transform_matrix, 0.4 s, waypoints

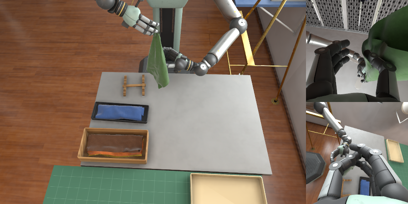R 643 -41 1207, 6 83 -56, 94 15 32, 0, tips 0 0 143, 23 -8 143, 0 12 151, -23 -5 143. L 581 -17 972, -11 -96 28, 99 -11 0, 34, tips 0 26 145, 23 -25 146, 0 -26 146, -23 -26 146. Base. Camera 1451 35 1870, -54 -7 -84, -7 100 -4
right matrix: -0.343 0.937 0.059 0.643 0.543 0.147 0.827 -0.041 0.767 0.316 -0.559 1.207; gripper: 0.000; thumb: 0.000 0.000 0.143; index: 0.023 -0.008 0.143; middle: 0.000 0.012 0.151; ring: -0.023 -0.005 0.143
left matrix: -0.031 0.994 -0.107 0.581 -0.273 -0.112 -0.955 -0.017 -0.961 0.000 0.275 0.972; gripper: 0.034; thumb: 0.000 0.026 0.145; index: 0.023 -0.025 0.146; middle: 0.000 -0.026 0.146; ring: -0.023 -0.026 0.146
base: 0.000 0.000 0.000

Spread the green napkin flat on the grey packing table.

right matrix: -0.343 0.937 0.059 0.643 0.543 0.147 0.827 -0.041 0.766 0.316 -0.559 1.207; thumb: 0.000 0.011 0.137; index: 0.023 -0.007 0.143; middle: 0.000 -0.009 0.142
left matrix: -0.054 0.988 -0.142 0.570 -0.379 -0.152 -0.913 -0.012 -0.924 0.005 0.383 0.973; gripper: 0.033; index: 0.023 -0.024 0.146; middle: 0.000 -0.024 0.146; ring: -0.023 -0.024 0.146
